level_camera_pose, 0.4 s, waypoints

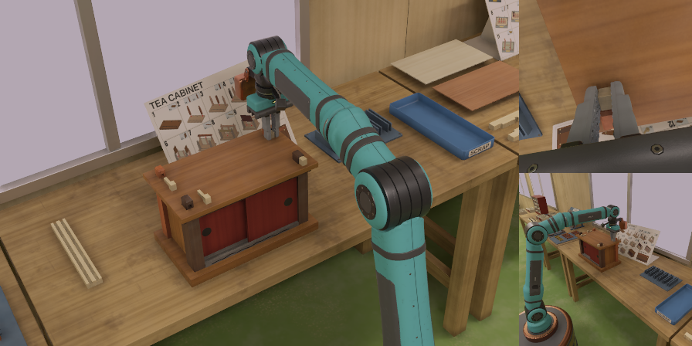R -20 1009 1535, 0 100 0, -85 0 -53, 13. Base. Camera 2042, -3 59 80, 100 5 0
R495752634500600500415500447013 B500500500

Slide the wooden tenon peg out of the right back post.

R497752631500600500415500447000
